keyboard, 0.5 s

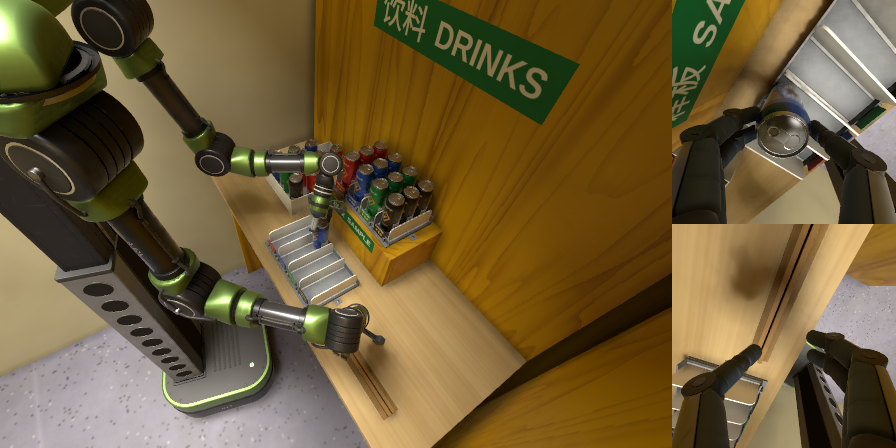R 92 880 323, 0 100 -1, -48 -1 -88, 49, tips 0 -33 145, 12 32 146, -12 33 146. L 3 870 714, 2 100 2, -41 3 -91, 49, tips 0 33 145, 12 -33 146, -12 -32 146. Base. Camera 1010, 5 77 64, 100 -6 0

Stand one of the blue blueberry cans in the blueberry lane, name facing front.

L> a2 r29 w1 q1 z21 thumb 0 31 4 index 0 -29 4 middle 0 -28 4
